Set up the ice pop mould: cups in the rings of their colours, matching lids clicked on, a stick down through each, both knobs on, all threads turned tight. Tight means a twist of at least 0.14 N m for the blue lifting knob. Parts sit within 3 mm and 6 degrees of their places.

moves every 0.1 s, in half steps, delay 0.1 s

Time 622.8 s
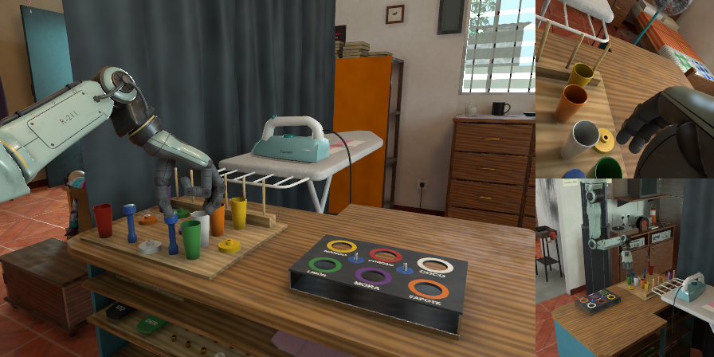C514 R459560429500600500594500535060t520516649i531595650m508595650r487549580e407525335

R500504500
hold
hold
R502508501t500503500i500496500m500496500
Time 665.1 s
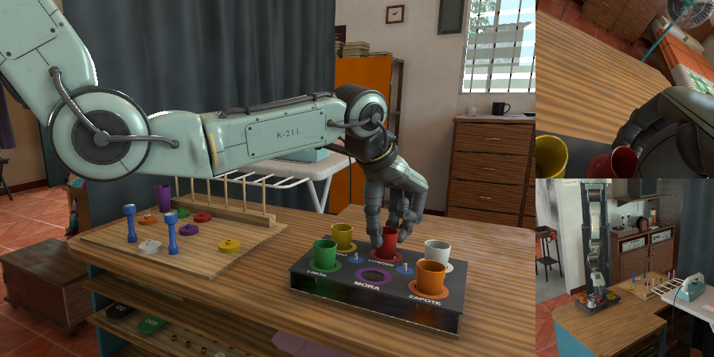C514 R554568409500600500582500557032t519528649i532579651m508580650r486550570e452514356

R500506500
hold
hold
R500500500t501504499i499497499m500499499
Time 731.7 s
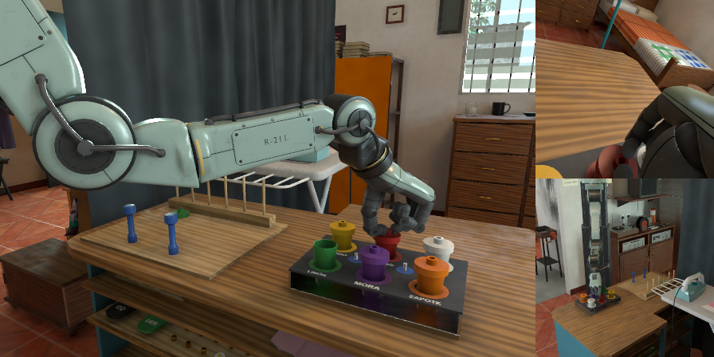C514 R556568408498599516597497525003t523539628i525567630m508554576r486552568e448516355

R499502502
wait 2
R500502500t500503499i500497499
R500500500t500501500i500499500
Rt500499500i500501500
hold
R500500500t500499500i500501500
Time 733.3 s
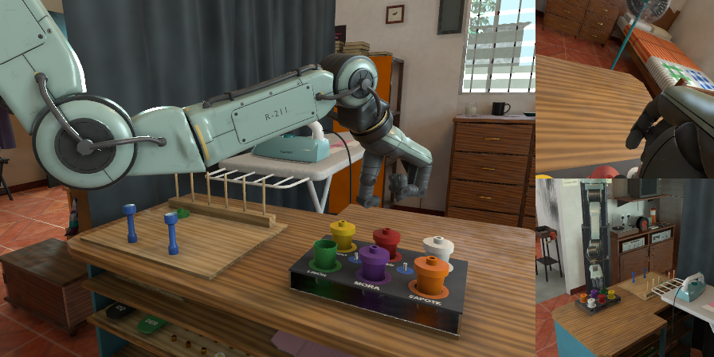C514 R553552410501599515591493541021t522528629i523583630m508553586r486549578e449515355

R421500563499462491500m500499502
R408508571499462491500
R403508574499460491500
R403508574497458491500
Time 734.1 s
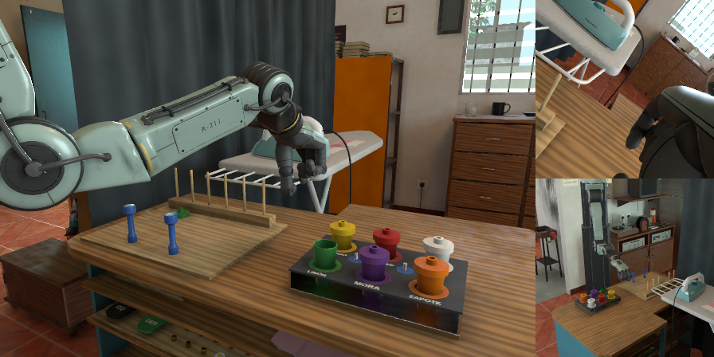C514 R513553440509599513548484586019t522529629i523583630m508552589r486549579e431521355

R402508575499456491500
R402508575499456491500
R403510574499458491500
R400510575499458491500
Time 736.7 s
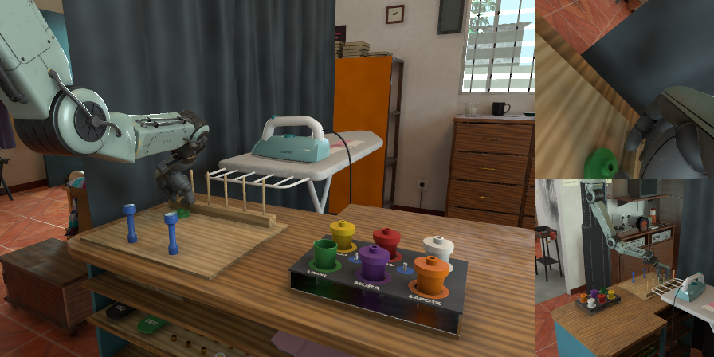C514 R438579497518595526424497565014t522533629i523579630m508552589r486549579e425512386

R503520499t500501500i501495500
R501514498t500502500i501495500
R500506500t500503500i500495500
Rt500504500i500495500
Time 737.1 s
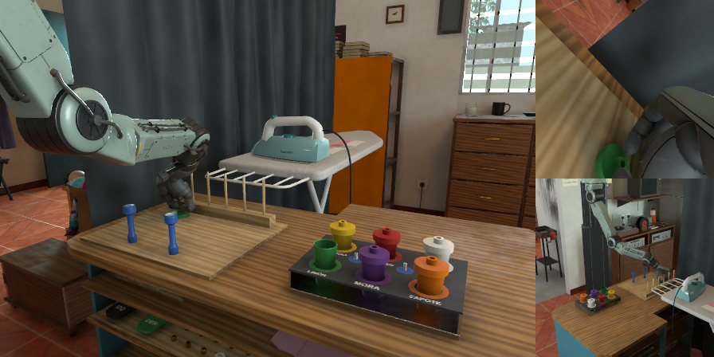C514 R438583497518595526424497565009t522535629i524573631m508552589r486549579e426512387

Rt500504500i500495500
Ri501495500
Rt500499500i500499500
Rt500501498i500498498m500500499
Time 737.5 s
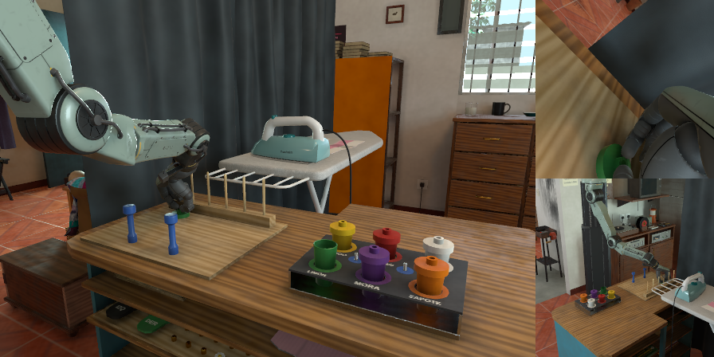C514 R438583497518595526424497565003t522539630i524568631m508552589r486549579e426512387

Rt501503498i501497498m500500496r500500497
hold
R500498500t501505499i501496499m500500496r500500496
R500488500m500500496r500500497
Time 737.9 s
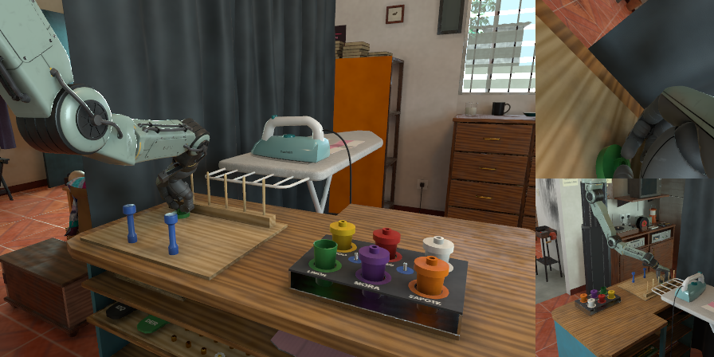C514 R438583497518595526424497565002t522538629i525567630m508552586r486549577e426512387

R500470500500502500500t500503499i500498499m500500496r500500497
R500442500500510500500r500501497
R501422496500520500500
R514420482500526500500
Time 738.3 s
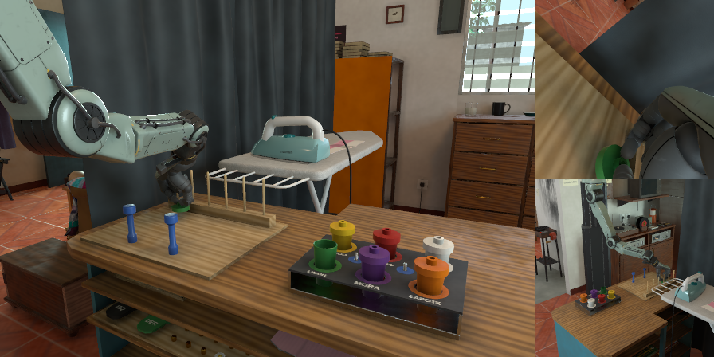C514 R438576497518595525426496567002t522539629i525568631m508552582r486549573e425513385

R533428464500530500500
R555452440498532499500t500503498i500496498
R572476420498532499500t501504498m500501499r500500499
R581488411500532500500i501496498m500501498r500501498
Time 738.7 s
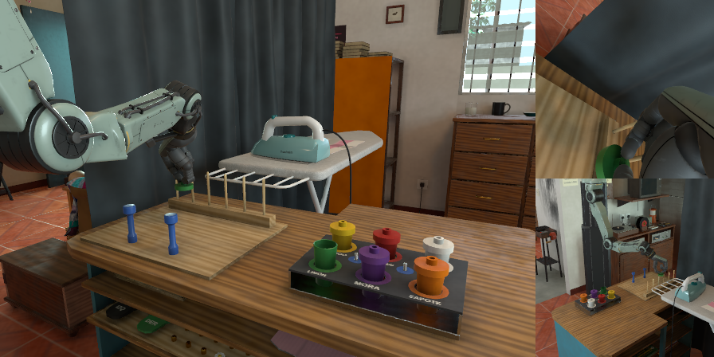C514 R445561489524595521443497582002t522539629i525568631m508552581r486550572e422517375

R588488404500532500500t501505498i501495498m500501497r500501497
R588488402498534499500m500500497
R588488402498534499500m500500497r500501498
R588488402498534499500
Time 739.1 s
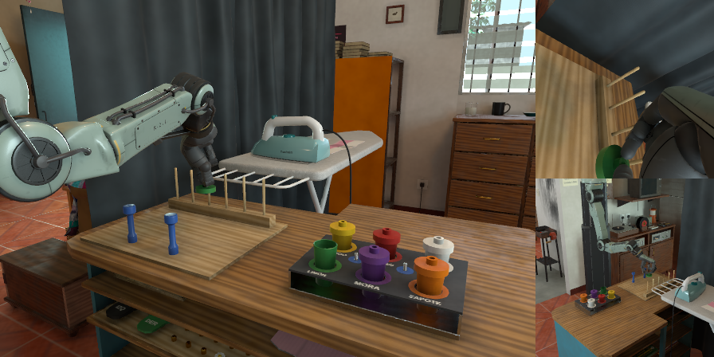C514 R464558468527595515464496593003t522539629i525567631m508554578r486551569e421522361

R590488403498534499500
R590488403498534499500
R591488401496534499500
R590488403496534499500
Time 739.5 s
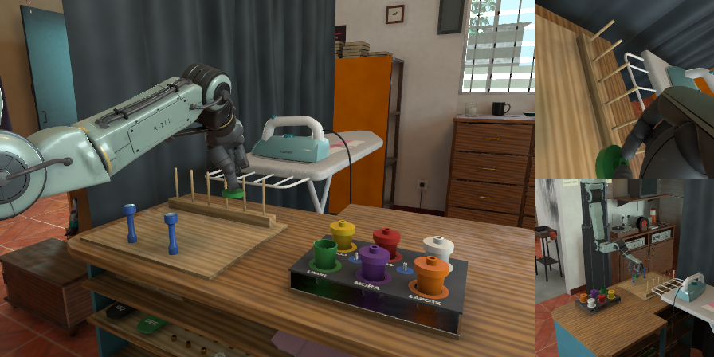C514 R483555447530595508489495599003t522539629i525567631m508553576r486552568e419524351

R590488403498536499500
R590488403499536497500
R590486403499534497500
R588488404496532499500
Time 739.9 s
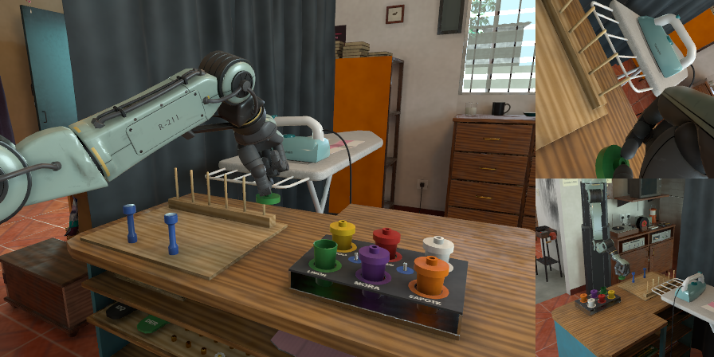C514 R503552425531595500515496599003t522539629i525567631m508553576r486552568e419524347

R585490408496532499500
R574498421498530499500
R558510439498528499500
R535538463498524499500
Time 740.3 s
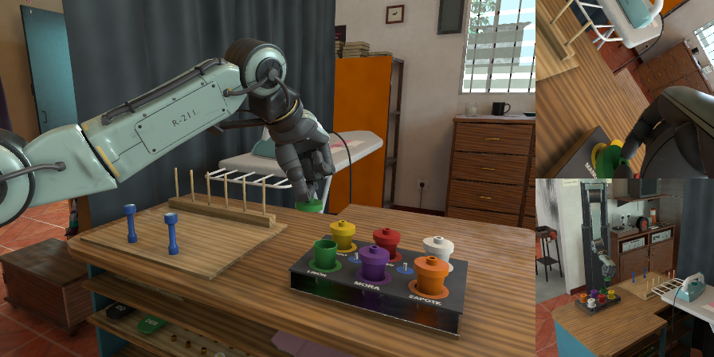C514 R521550405529595492538496592003t522539629i525567631m508553576r486552568e423524346

R518560485499522497500
R506558496499516497500
R501540498498508499500
R500520500t501504498i501496497
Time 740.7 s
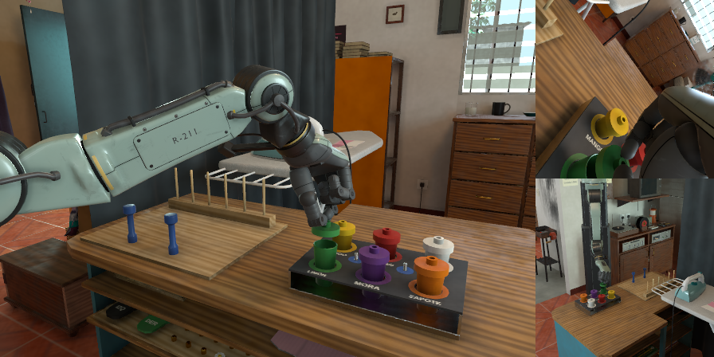C514 R526559400528595487552496585003t522539629i525567631m508553576r486552568e421524345

Rt500503499i500497498m500500501r500499501
R500502500m500500503r500499502
Rm500499504r500499503
Rm500499504r500499503
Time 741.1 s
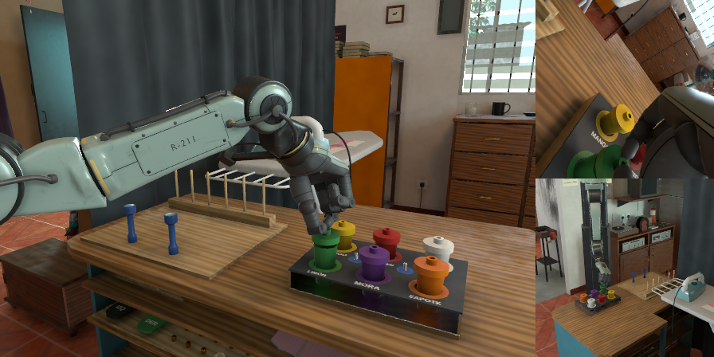C514 R526562400528595486553497585003t522539629i525567631m508553577r486551569e421524345

R499504502499500497500
R501510503497500497500
R500514500
R501514498
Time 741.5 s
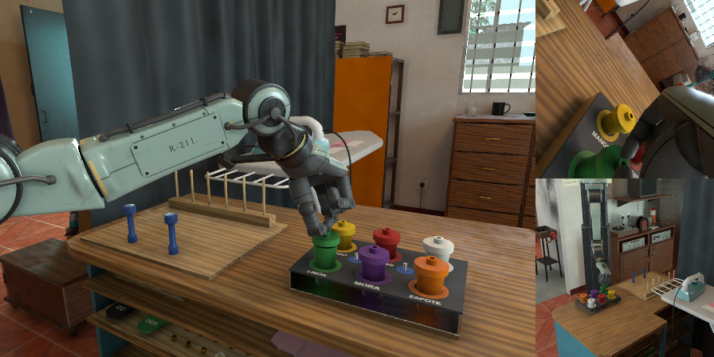C514 R526563400529595485553497585002t522539629i525567631m508552581r486550572e421524345

R500516500
R498520499
R498524499
R497532497
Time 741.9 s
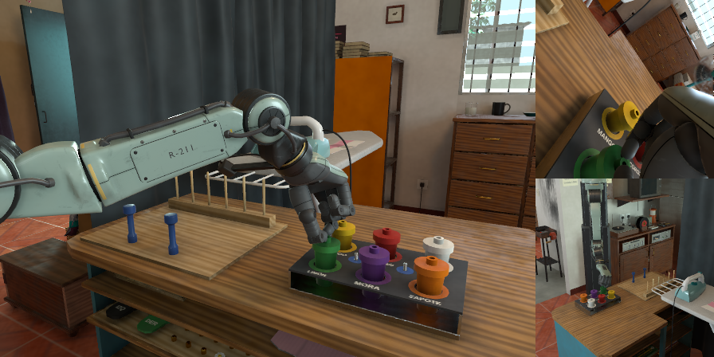C514 R526566400529594485553497585002t522539629i524568631m508552581r486550572e420524345

R497538497
R497546497t501504499m500501499
R495554496i501496500m500501498r500500499
R495560496t502505500i501495500m500501497r500501498
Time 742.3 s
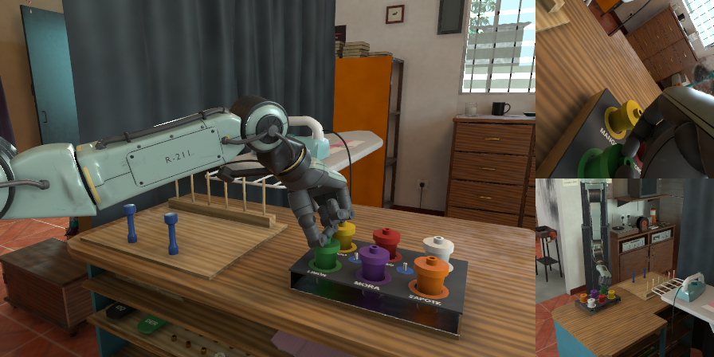C514 R526568400530594486553495585003t521539627i525568628m508553581r486550572e420524345

R497560497m500500497r500501497
Rm500500497r500501497
R497554497
R497544497
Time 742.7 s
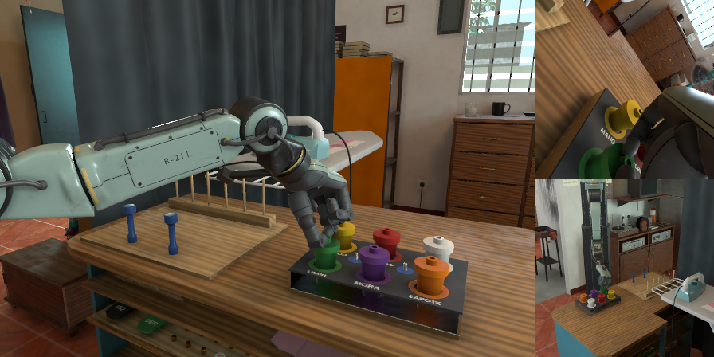C514 R526568400530594486553495584003t521539626i525569628m508553577r486551569e420524345

R498530499
R498514499
R501504498
R501500498m500501499r500501499
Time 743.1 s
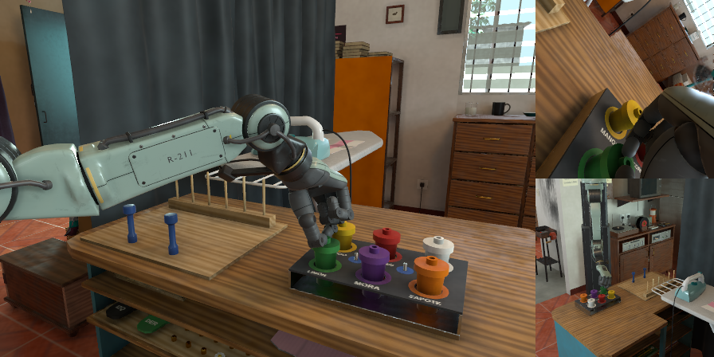C514 R526568400529595486553496585003t521538628i525568629m508553577r486551568e420524345

R499500497
hold
Ri500495498
hold
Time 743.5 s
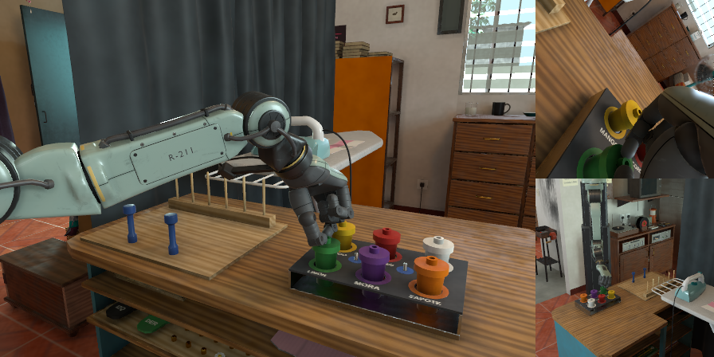C514 R526567400529595485553497585003t521539628i525568630m508554576r486552567e420524345

Rt501504499i501496499
R500502500t500501500i500499500
R500500500t500499500i501500500
Ri500501500
Rt500499500i500501500
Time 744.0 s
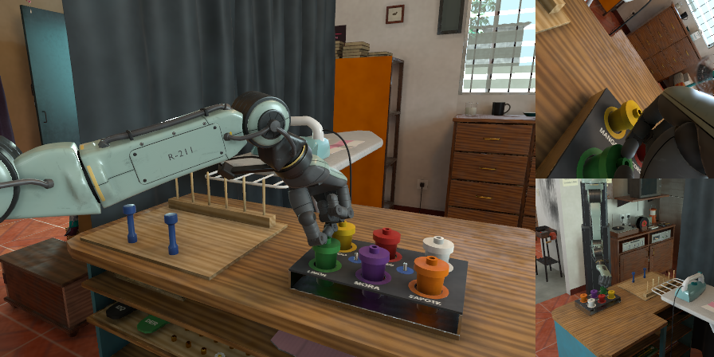C514 R526567400529595485553497585004t521538629i525568631m508554576r486552567e420524345

R502500501t500498500i499502500
R500496500t500496500i499504500
R500488500t501494500i499510500m500499504r500498503
R500480500t501491502i499512500m500498508r500497507
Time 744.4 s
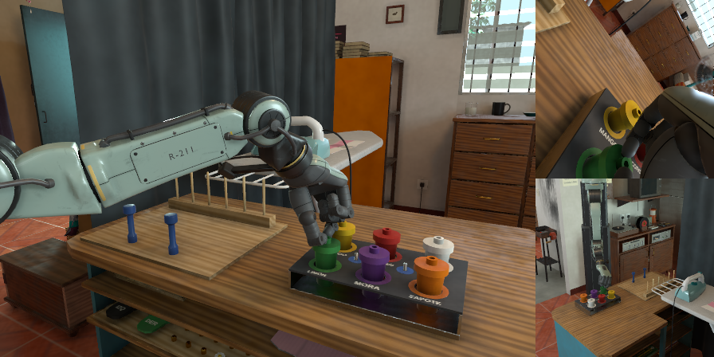C514 R526567400529595485553497585007t521536629i524570631m508554576r486552567e420524345

R500466500t501490502i499512500m500498509r500497508
R500454500t499490502i498511500m500499508r500498507
R500460500t498490506i498510503m499500506r500500505
R500474500t497490512i497510509r500500504
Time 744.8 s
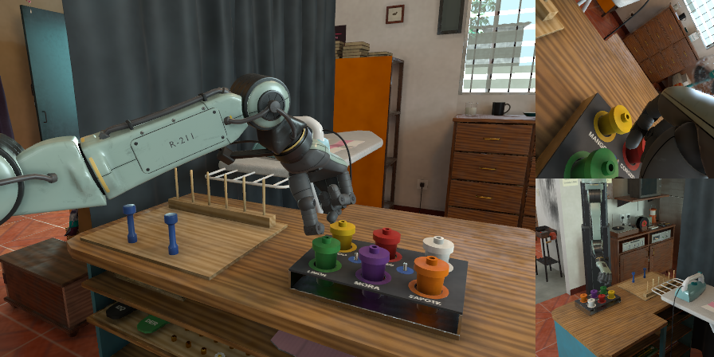C514 R526559400529594485553497585025t522525630i523585631m508552585r486548576e421524345

R502488501t498495508
R502496501t498499502m500500501
hold
Ri500501501
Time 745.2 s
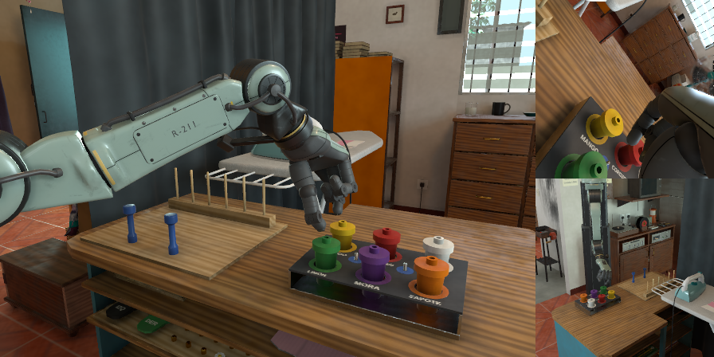C514 R526556400529595485553497585038t519516640i520595640m507552589r486548579e422524346

Rt501500500
Rt501497503i499504504
Rt505488507i499513508
Rt501478509i500518509
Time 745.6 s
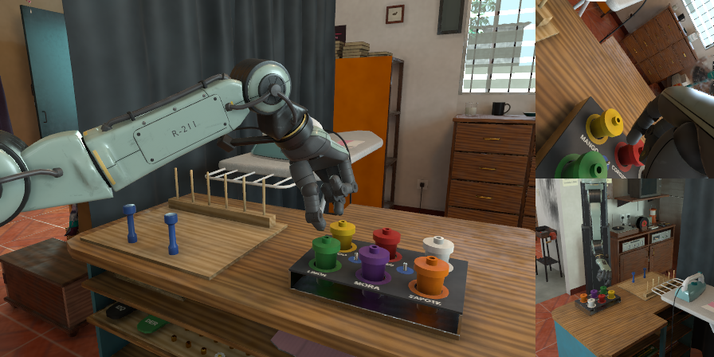C514 R526556400529595485553497585041t519515641i519599643m508552589r486548579e422524346

Rt499476506i501520505
Rt498484502i501511501
Rt500492499i500508498
Rt500497499i500504499
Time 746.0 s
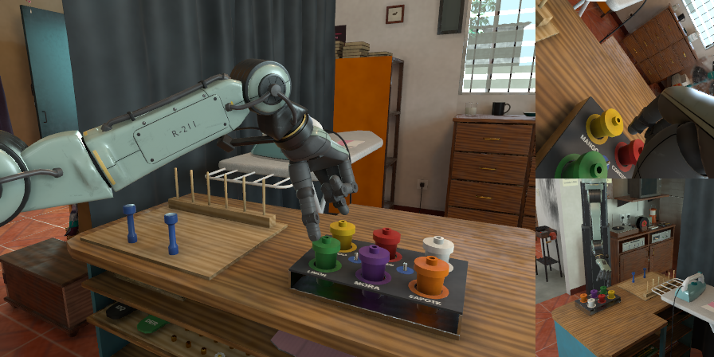C514 R526556400529595485553497585078t520489648i520619650m508552589r486548579e422524346

hold
hold
R500498500t500502501i500497501
R499492504501500503500t500509501i500493501
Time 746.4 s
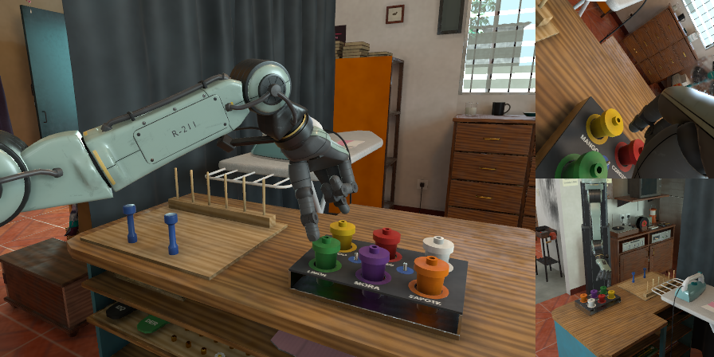C514 R526556400529595485553497585082t520487647i519625648m508552589r486548579e422524346

R494484513t500512501i500490501
R486486536503500505500t500513500i500490500
R479490558504500506500t500511500i500490500
R469492582506500506500t500510500i500490500
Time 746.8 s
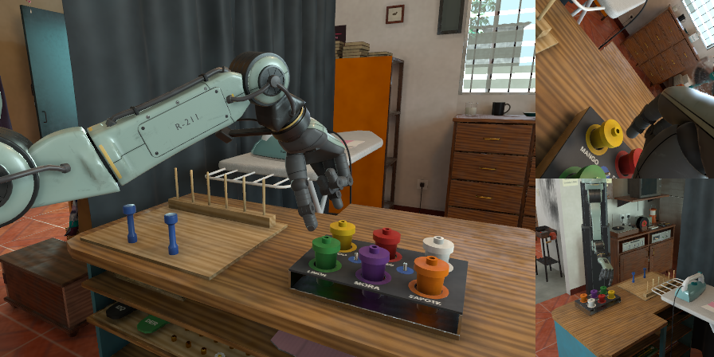C514 R524553406526596487553497585062t520501649i520612650m508552589r486548579e423524347

R461492601510500509500t500510500i500489500
R457490612509500511500t500511500i500489500
R458488617509500511500t500511500i500489500
R456488616511500512500t500510500i500489500
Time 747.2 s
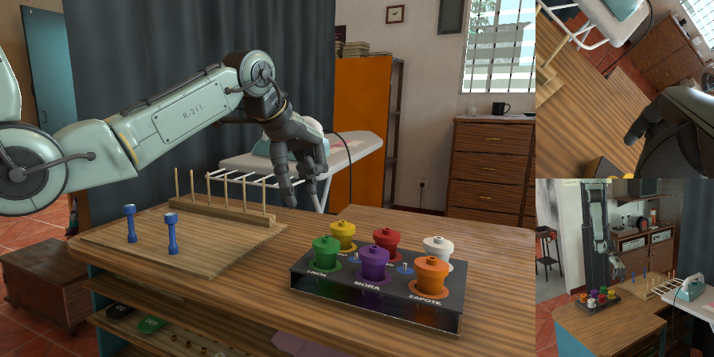C514 R515551429520598492554496584042t520514649i520598650m508552589r486548579e427522353

R456488616511500512500t500509500i500489500
R456488616511500510500t499509500i500489500
R457490614511500510500t500509500i500495500
R460490605511500510500t500502500i500495500
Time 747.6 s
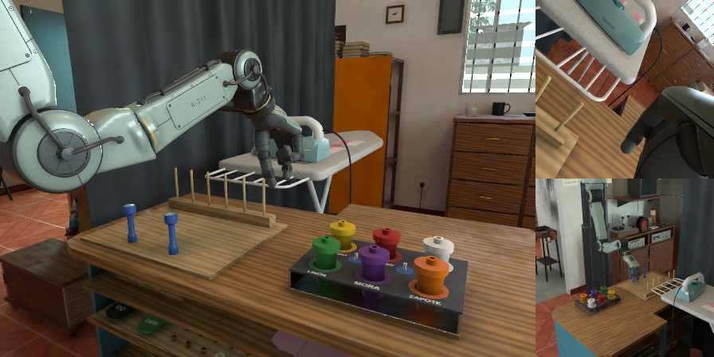C514 R505549455511599499554495584024t519526649i520585650m508552589r486548579e431519364

R466492592510500509500t500503500
R476496568508500507500t500501500
R483500545507500504500t501506499i501493499m500500498r500500498
R491510520t500502500i500499500m500501500r500500501
